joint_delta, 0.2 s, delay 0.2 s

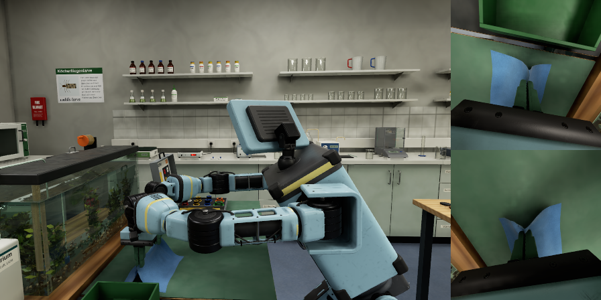R joints 119 2 -81 49 82 -94 -41, 646 -35 77, 0 1 -100, -100 6 0, 2. L joints 120 17 -85 58 86 -92 -52, 656 142 78, 0 -1 -100, 100 -5 0, 2. Torso joints 331. Base. Camera 309 1066 579, 5 -99 -12, -100 -5 -1

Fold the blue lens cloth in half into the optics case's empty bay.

R542507521512516453480498 L549508502527534460545499 T499 B500500500
